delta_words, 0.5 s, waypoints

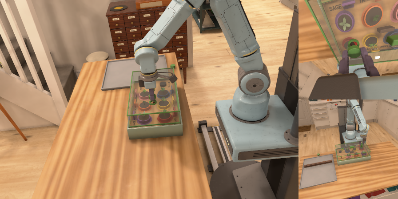R -56 594 871, 1 100 0, -2 0 100, 28. Base. Camera 760, -6 57 82, 99 11 0

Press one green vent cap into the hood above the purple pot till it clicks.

R down 8 away 2 tipaway 0 close 10 B500500500
